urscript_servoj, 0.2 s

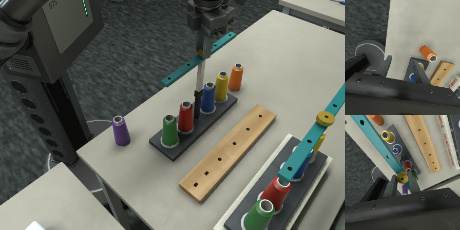R joints 130 -2 -121 74 -71 47 118, 562 -51 297, 0 0 -100, 69 -72 0, 28. L joints 123 20 -127 95 -63 28 45, 560 210 182, 0 0 -100, 90 -44 0, 56. Torso joints 630. Base. Camera 657 -658 715, -19 64 -75, 96 28 0
servoj([2.2693, -0.0340, -2.1133, 1.2831, -1.2448, 0.8271, 2.0655]) # right
rq_move(190) # right
servoj([2.1410, 0.3577, -2.2150, 1.6546, -1.1045, 0.4969, 0.7821]) # left
rq_move(124) # left
set_torso([0.630])
set_base([0.000, 0.000, 0.0000])

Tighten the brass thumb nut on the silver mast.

servoj([2.2697, -0.0345, -2.1152, 1.2830, -1.2428, 0.8283, 2.0585]) # right
rq_move(150) # right
